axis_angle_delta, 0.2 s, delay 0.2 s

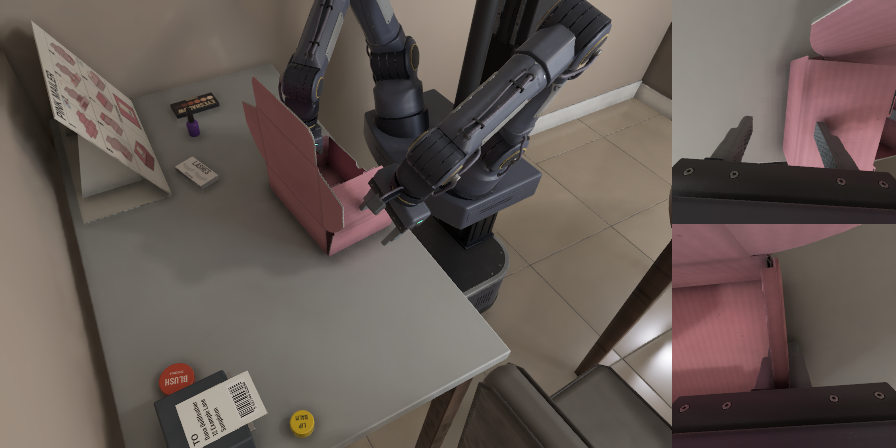R 454 -11 21, 8 0 -100, 7 -100 0, 9. L 434 279 99, 16 -37 -92, 6 -92 38, 70. Base. Camera 832 794 800, -34 -58 -74, -86 50 1

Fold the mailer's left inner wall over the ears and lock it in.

right position: 0.0 0.0 -0.1; rotation: 0.08 1.00 0.04 0.5; gripper: 0.0
left position: 0.3 -5.1 -1.5; rotation: -0.99 -0.15 0.06 1.9; gripper: 6.0
base: 0.0 0.0 0.0
